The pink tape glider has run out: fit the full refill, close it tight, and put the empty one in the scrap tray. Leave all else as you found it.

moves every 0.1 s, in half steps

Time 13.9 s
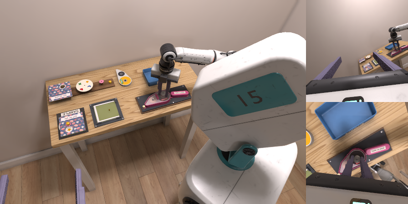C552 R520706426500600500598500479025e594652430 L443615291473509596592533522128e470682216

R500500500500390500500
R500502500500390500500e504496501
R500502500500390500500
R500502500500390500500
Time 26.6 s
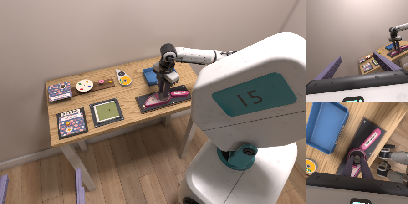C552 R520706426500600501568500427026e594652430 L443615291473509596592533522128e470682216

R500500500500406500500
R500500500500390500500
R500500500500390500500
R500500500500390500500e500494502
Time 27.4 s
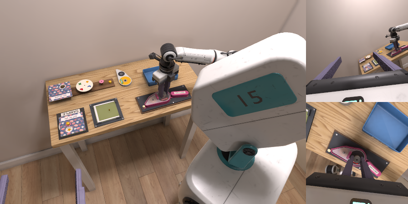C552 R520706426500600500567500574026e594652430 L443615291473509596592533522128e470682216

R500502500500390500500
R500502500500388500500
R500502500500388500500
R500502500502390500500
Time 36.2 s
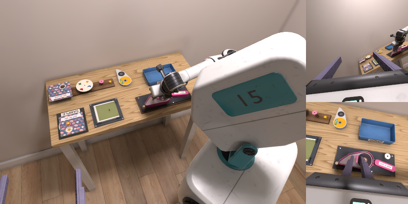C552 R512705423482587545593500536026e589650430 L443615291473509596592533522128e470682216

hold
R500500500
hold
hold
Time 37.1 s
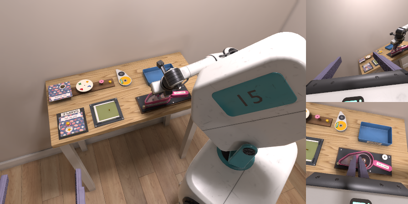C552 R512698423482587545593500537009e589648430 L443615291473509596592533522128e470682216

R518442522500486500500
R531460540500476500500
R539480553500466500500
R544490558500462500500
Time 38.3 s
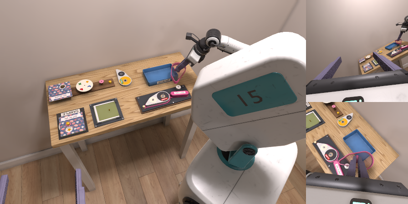C552 R540690459455587519540501592009e638650423 L443615291473509596592533522128e470682216

R547510557502462500500
R547512557502462500500
R545514554502464500500
R535524541502472500500
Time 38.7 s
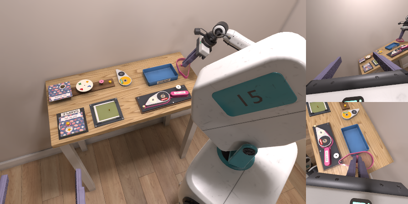C552 R549692469452587507516501599009e641651422 L443615291473509596592533522128e470682216

R522534527502482498500
R512544512502490498500
R505548505
R502548502
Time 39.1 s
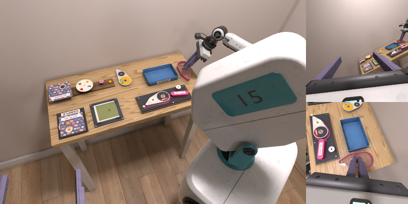C552 R552701473452588504507500600009e641652422 L443615291473509596592533522128e470682216

R500542500
R500528500
R500514500
hold
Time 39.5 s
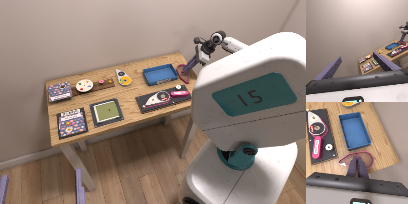C552 R552708473452588504507500600009e641653421 L443615291473509596592533522128e470682216

hold
R500502498500500500517
hold
hold
hold
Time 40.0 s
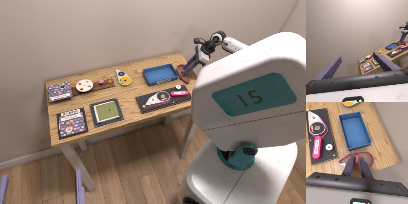C552 R552708473452588504507500600026e641653421 L443615291473509596592533522128e470682216

hold
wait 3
R500476500
R498454498500498500540
R487448484500494500540e493486505 Le500502500
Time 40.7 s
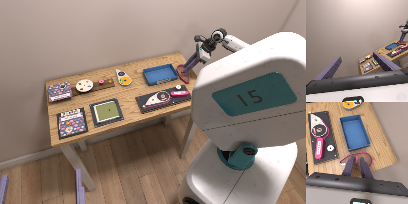C552 R552703473452587503507500600026e641653422 L443615291473509596592533522128e470682216

R477456467500490500540
R461468445500484500540
R450482427500478498529
R443490420498476498500
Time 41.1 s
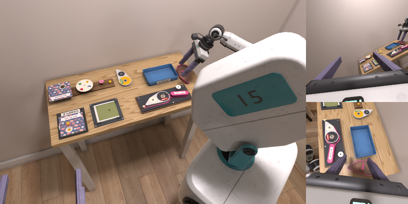C552 R545696462452588498495500600084e639651423 L443615291473509596592533522128e470682216

R443494420498474500500
R445498420500474500500
R447502419500476500500
R445506420500476500500e466496514 Le500502500
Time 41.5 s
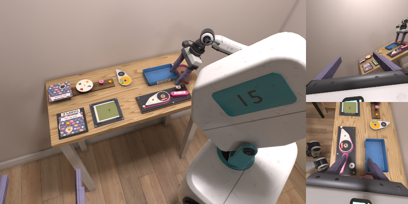C552 R532695444454588489477500597084e632651426 L443615291473509596592533522128e470682216

R445510424500476500500
R453516433500478500500
R463524443498482500500
R476536465498490500500
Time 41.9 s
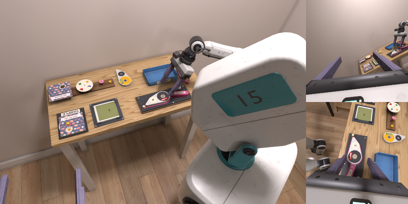C552 R522699429457588482461500592084e624652428 L443615291473509596592533522128e470682216

R489546483500496500500
R495546495
R500540498
R500524500
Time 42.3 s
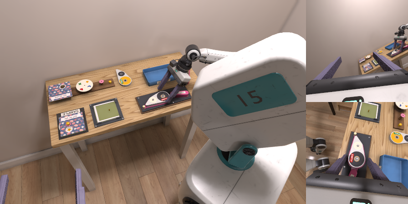C552 R520708426457588481459500591084e623655429 L443615291473509596592533522128e470682216

R500508502
hold
R500500500500500500493
hold
hold
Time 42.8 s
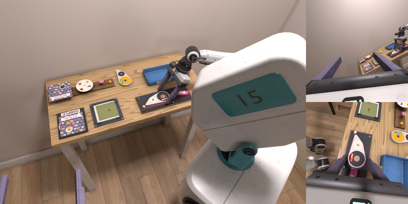C552 R520709426457588481459500591084e624655429 L443615291473509596592533522128e470682216

hold
R500500500500500500493
hold
R500500500500500500493
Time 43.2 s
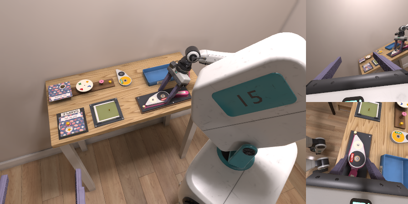C552 R520709426457588481459500591069e624655429 L443615291473509596592533522128e470682216

hold
hold
hold
R500484500500500500493
R500468500500500500504
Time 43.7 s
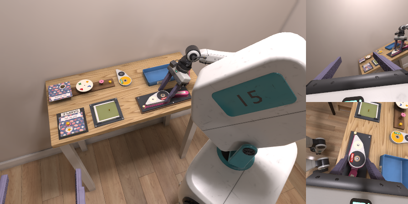C552 R520707427457588481459500591068e624655429 L443615291473509596592533522128e470682216

R500458500
R500456502
R502454514
R505456532
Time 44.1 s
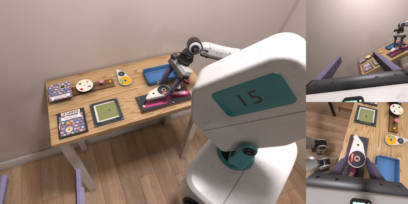C552 R521697429457588481459500591069e623652429 L443615291473509596592533522128e470682216

R507474558498502500500
R510492579500504500500e492492501 Le500502500
R512502589500504500500e490494502
R510502592502504500500
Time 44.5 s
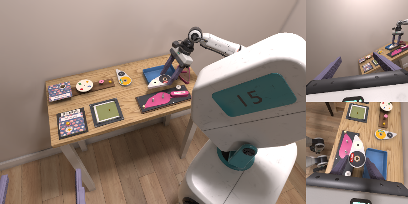C552 R523695446456588481461501592069e620651429 L443615291473509596592533522128e470682216

R510502592502506500500
R512504591502506500500
R512506589
R511510581502504500500
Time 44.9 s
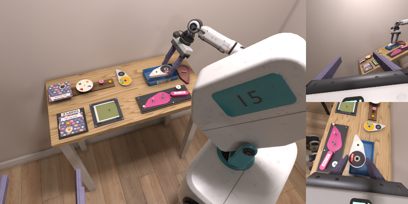C552 R525696466456588482464501593069e613651431 L443615291473509596592533522128e470682216

R507522556502504500500
R505530530
R502522512
hold
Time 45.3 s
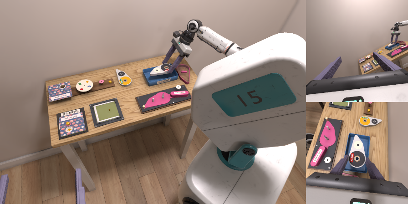C552 R526701472456588484465500594069e609652431 L443615291473509596592533522128e470682216

hold
hold
R500500500
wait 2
R499520496500502500500
R499540496
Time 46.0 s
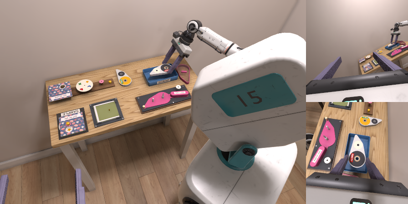C552 R526701472456588484466500594069e610653431 L443615291473509596592533522128e470682216

R500546498
R500540500
R500526500
R500514500
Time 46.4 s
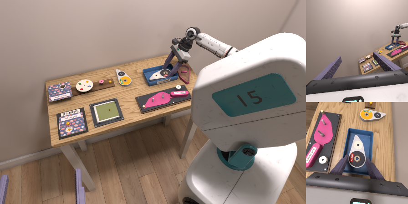C552 R526711471456588484466500594069e611656431 L443615291473509596592533522128e470682216

hold
hold
hold
R502502500500500500510
R502502500500500500506
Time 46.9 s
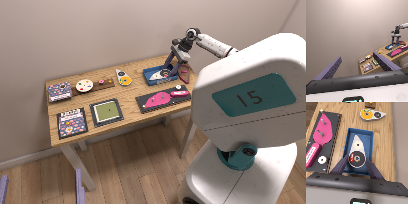C552 R526712471456588484466500594068e611656431 L443615291473509596592533522128e470682216

hold
R500502500
hold
hold
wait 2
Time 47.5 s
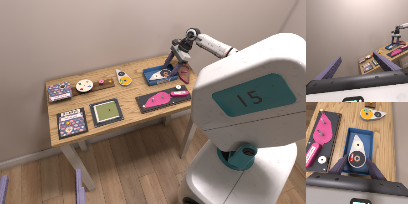C552 R526712471456588484466500594075e611656431 L443615291473509596592533522128e470682216

R500486500
R500470500
R500462500
R498458500500502500509
